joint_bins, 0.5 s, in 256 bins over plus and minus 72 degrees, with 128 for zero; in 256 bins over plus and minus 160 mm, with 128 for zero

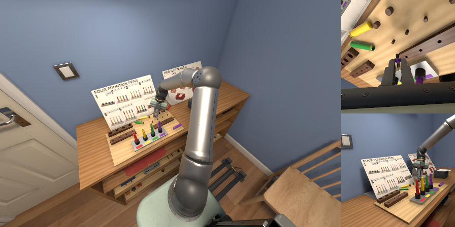R joints 50 45 43 95 -7 62 26, 534 -101 92, -11 41 -91, -59 -76 -27, 11. Torso joints 476. Base. Camera 1 107 689, 59 -37 -72, -53 -85 0

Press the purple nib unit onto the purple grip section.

145 134 133 129 160 151 146 0 129 128 128 128
